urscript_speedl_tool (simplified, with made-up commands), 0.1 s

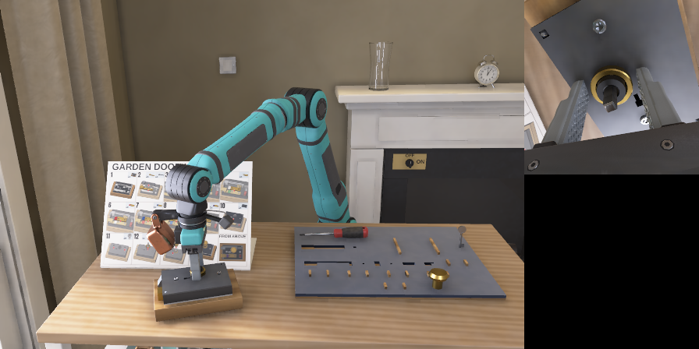R -175 606 1046, 2 100 0, 0 0 -100, 47. Camera 681, -1 33 94, 100 3 0

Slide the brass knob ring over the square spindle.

speedl(in_tool([0.000, 0.000, 0.000, 0.00, 0.00, 0.00]), a=5)
rq_move(145)
